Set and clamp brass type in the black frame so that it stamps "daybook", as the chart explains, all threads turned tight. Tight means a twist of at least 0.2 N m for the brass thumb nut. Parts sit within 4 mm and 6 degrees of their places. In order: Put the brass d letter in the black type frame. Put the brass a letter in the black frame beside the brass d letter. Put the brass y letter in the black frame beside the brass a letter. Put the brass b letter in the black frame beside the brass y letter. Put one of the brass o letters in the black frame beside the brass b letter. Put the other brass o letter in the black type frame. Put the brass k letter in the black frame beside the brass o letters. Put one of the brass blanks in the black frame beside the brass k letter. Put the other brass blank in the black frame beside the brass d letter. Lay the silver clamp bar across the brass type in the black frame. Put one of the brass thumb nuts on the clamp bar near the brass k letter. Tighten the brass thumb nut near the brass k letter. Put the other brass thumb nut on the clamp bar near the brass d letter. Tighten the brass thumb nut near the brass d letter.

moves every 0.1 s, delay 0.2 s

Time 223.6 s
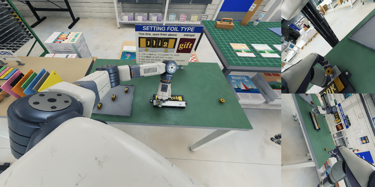C554 R630610264534591526459490591096t515488623i521606624m504606625r487607622l472604602e603598159 L528650345500600500519500598018t520469624i524435626m505436625r490457556l478458550e461593343 E537554

L500500499500466500500t499504500i499496500m500496500
L499501499500453500500e457505495
L498500499500445500500t500502500
L498500499500445500500t498502500r500501502l500501501
L499499499500455499500t496502501i501501500m501500500r500502506l501502505
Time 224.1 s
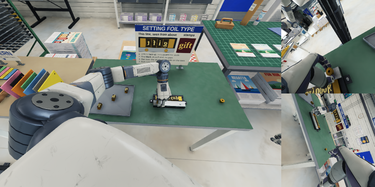C554 R630610264534591526459490591096t515488623i521606624m504606625r487607622l472604602e603598159 L528650344500600500470499595027t520473624i523430626m505431625r490457556l478458550e447595341 E537554

L499500499500469499500r500502505l501503505
L500500500500484499500t497501500r500502504l501502506
Lr500502504l500500503
Ll500500503
Lr500500502
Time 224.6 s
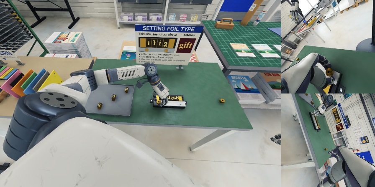C554 R630610264534591526459490591096t515488623i521606624m504606625r487607622l472604602e604598159 L527650344500600500424500565029t516475625i524431626m506431625r490460561l479461557e435595338 E537554

L500500499500500500500r500500502
Ll501500501
Lr500499501
Lt500489500i500507500m500511500r500499501
hold
